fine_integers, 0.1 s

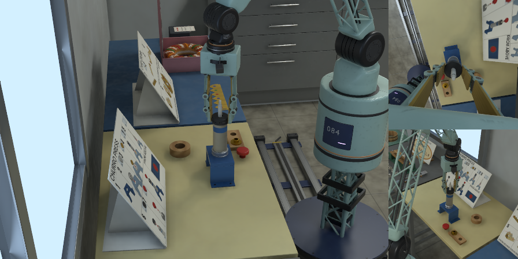R 661 -203 1083, 0 0 -100, 44 -90 0, 57. Base. Camera 2008 784 1993, -67 -55 -50, -63 78 -2
66109,-20279,108278,-30580,-7113,-59,5655,0,0,0

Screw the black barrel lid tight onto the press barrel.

66015,-20311,108278,-30700,-6578,-60,4685,9,6,-1
